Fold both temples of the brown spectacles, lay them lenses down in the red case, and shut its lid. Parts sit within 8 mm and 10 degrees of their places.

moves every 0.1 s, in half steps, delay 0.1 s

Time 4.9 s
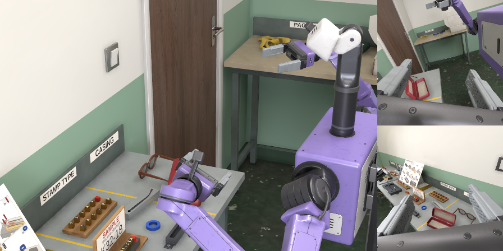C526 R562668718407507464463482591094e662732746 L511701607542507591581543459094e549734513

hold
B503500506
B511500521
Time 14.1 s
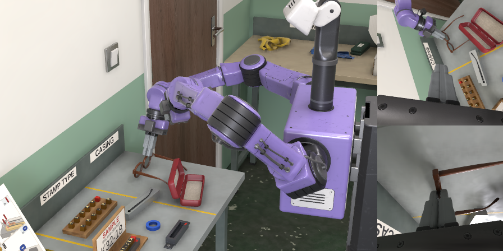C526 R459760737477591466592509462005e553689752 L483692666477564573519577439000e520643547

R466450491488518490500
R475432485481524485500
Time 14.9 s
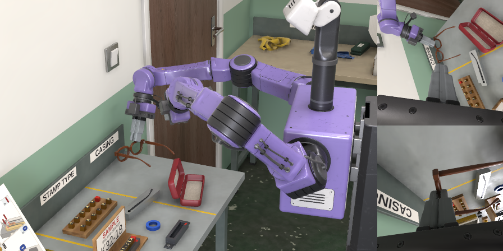C526 R451743730481588456579486440005e544685743 L483692666477564573519577439000e520643547

R480464399473536475500 L472534511
R480468395471536475500 L459548516
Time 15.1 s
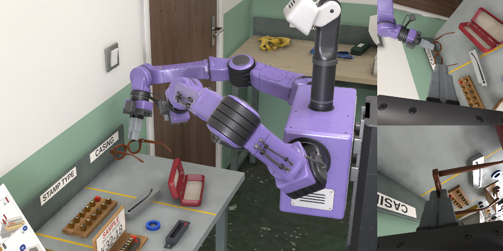C526 R449739724482586451571477434005e542684741 L482693667477564573519577439000e519643548

R478468395471536477500 L449562520e465514537
R478468393471536477500 L443568524
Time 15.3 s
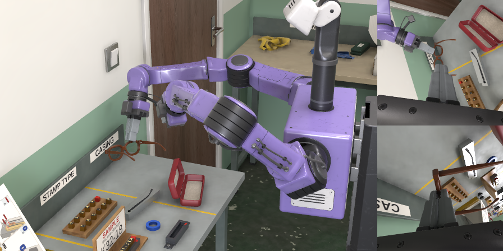C526 R448736716483583447563468429005e540684739 L479696668477564573519577439000e517644549

R478468395473536477500 L441572524
R478468393473536475500 L439574524
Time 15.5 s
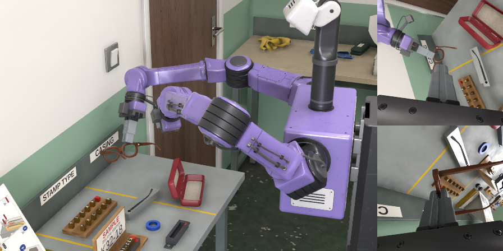C526 R446734708483580443554459427005e539684737 L475701669477564573519577439000e514645552

R478468397473536477500 L441572524
R478470401473532477500 L443568522
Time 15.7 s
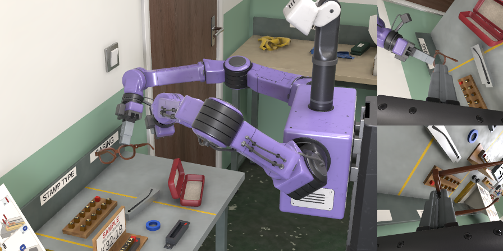C526 R444732700482577439544451425005e538684735 L471707671477564573519577439000e511647555

R483474421479528483500 L453556520
R488480440483520487500 L464542513
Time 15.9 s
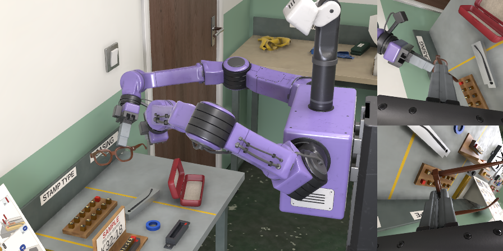C526 R443729692481574435534443425005e537684734 L466712673477564573519577439000e507650558

R493486464490514492500 L480526509
hold
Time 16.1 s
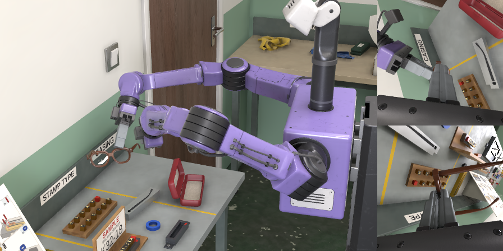C526 R441728687480572433526438426005e536684732 L463716674477564573520577439000e505653560

hold
hold
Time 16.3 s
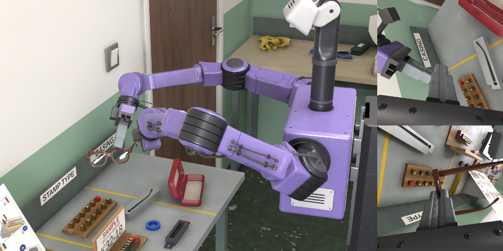C526 R441727685479570432523436427005e536684732 L462718675477564573519577439000e504654561

hold
hold
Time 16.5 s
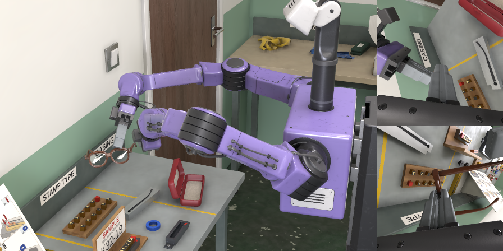C526 R441727685479570432523436427005e536684732 L462718675477564573519577439000e504654561

L472502495
L444506490
L416514491502502500500
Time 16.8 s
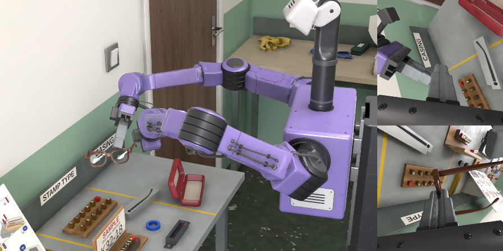C526 R441727685479570432523436427005e536684732 L461718675477564573519577439000e504655561

L404526498
L406534509e463570527
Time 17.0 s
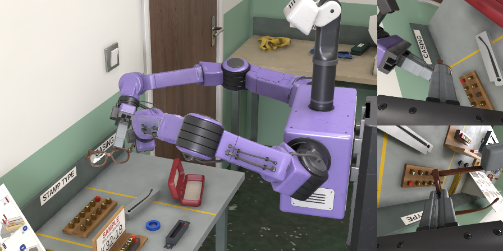C526 R441727685479570432523436427005e536684732 L456718674477564573519577439000e501659561

L415540519500500500500
L433540528
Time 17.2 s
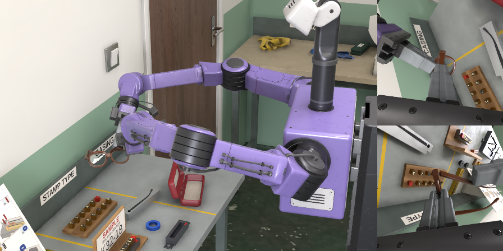C526 R441727685479570432523436427005e536684732 L448721674478564574519577439000e498665562

L451530526
L466492503
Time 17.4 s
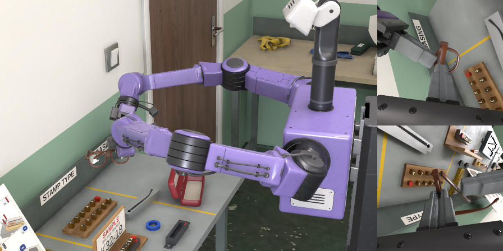C526 R441727685479570432523436427005e536684732 L442724676478564574519577439000e496669565

L471450477
L456416456
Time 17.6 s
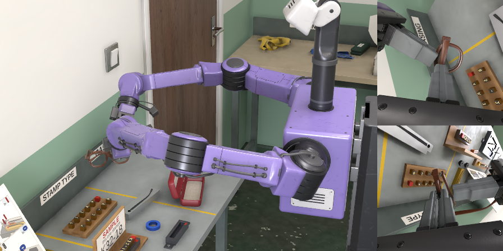C526 R441727685479570432523436427005e536684732 L439726678478564574519577439000e495672568

L434408444
L402428444
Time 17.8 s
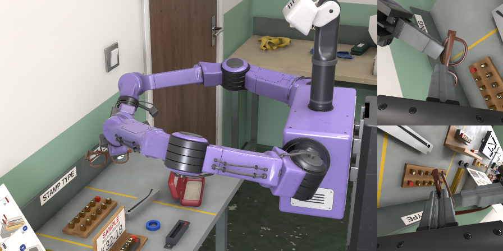C526 R441727685479570432523436427005e536684732 L437720675478564574519577439000e495671566

L380456444
L382492446
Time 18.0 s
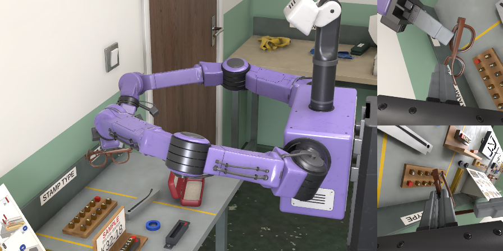C526 R441727685479570432523436427005e536684732 L431713671477564574519577439000e495671565

L404520449
L450538458
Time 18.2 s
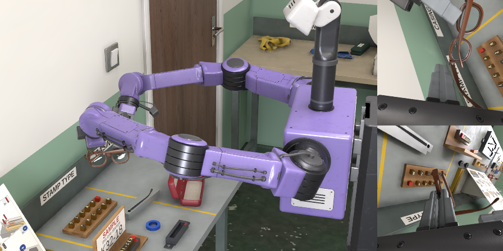C526 R441727685479570432523436427005e536684732 L421711667478564574519577439000e494674569

L495544472
L536538493e505498462
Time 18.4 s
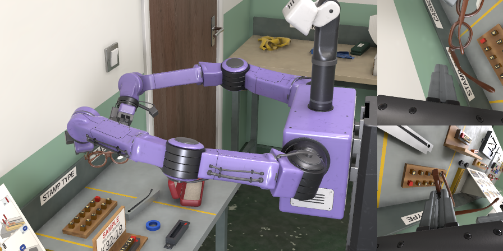C526 R441727685479570432523436427005e536684732 L415714663478564574519577439000e493677570

L563528516e509482462
L575524537
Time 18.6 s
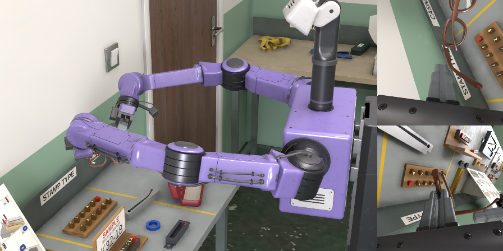C526 R441727685479570432523436427005e536684732 L416717662478564574519577439000e493679568

L580526555
L572532563
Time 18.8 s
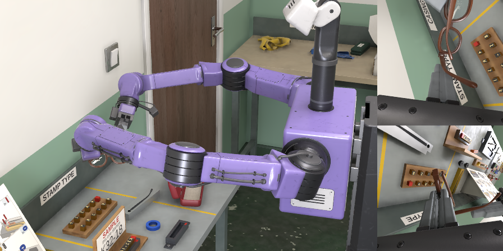C526 R441727685479570432523436427005e536684732 L422719664477564574519577439000e494677565

L562536564
L548534556
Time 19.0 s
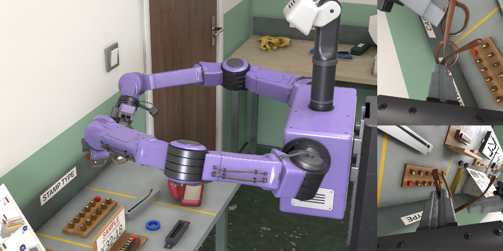C526 R441727685479570432523436427005e536684732 L427721668477564574519577439000e494675565

L536528547
L523518531
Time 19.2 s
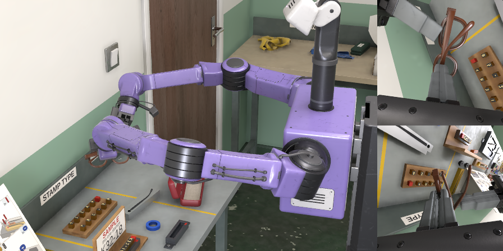C526 R441727685479570432523436427005e536684732 L431724673477564574519577439000e494675567

hold
hold
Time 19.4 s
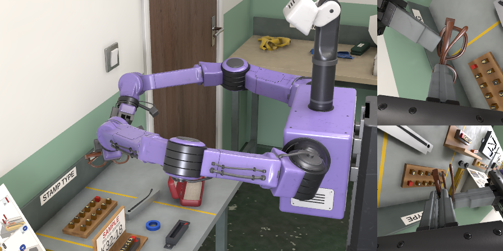C526 R441727685479570432523436427005e536684732 L434726676478564574519577439000e494675568

hold
hold
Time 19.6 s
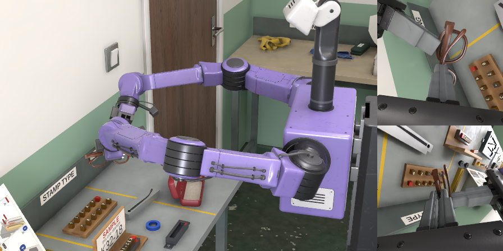C526 R441727685479570432523436427005e536684732 L434726677478564574519577439000e494675569

L502500500500500500520
hold
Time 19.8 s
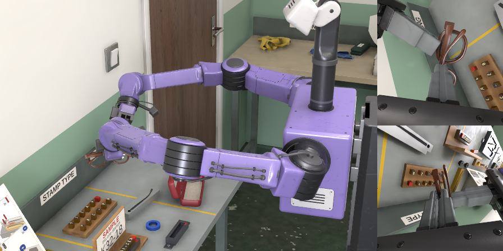C526 R441727685479570432523436427005e536684732 L434726677478564574519577439000e494675569

hold
hold
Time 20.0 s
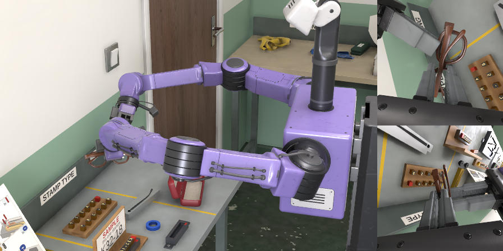C526 R441727685479570432523436427005e536684732 L434726677478564574519577439020e494675569

L500500500
L498504506
L498510512502500502500
L499510514
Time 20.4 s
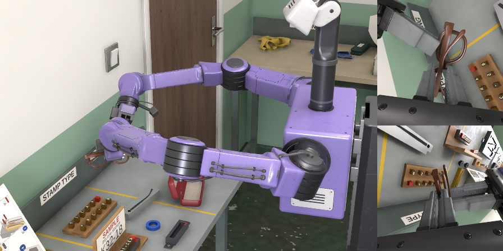C526 R441727685479570432523436427005e536684732 L434726677478564574519577439020e494675569

hold
L500504506
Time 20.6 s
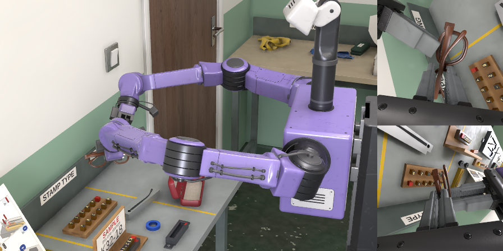C526 R441727685479570432523436427005e536684732 L434727678477563574519577440020e494676570

hold
hold
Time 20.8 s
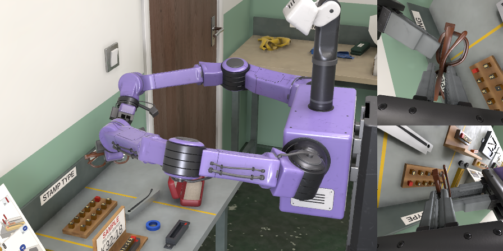C526 R441727685479570432523436427005e536684732 L434728679477563574518578440020e493676570

L500500500500498500486
hold
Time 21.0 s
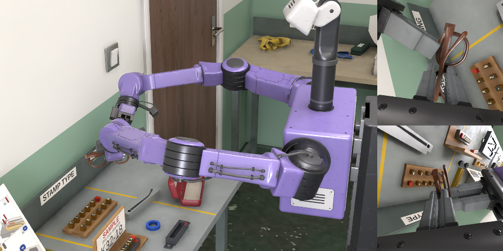C526 R441727685479570432523436427005e536684732 L434728679477563574518578440020e493676570

hold
hold
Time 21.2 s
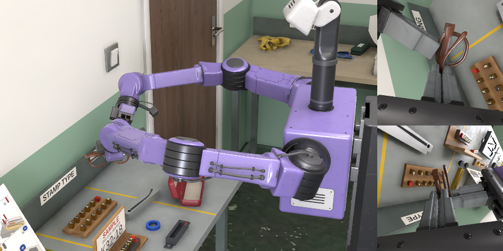C526 R441727685479570432523436427005e536684732 L434728679477563574519578440006e493676570

R500500498500500500519
L500500500500500500497
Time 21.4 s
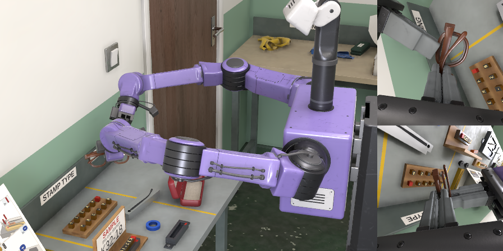C526 R441727685479570432523436427005e536684732 L434728679477563574519578440006e493676570

hold
L500500500500500500505
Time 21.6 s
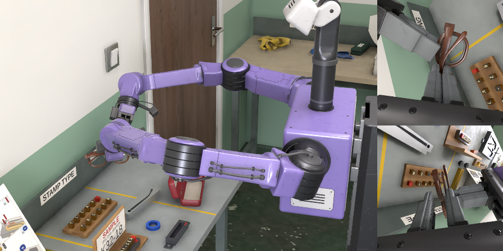C526 R441727685479570432523436427024e536684732 L434728679477563574519578440006e493676570

R502498502
R504490510
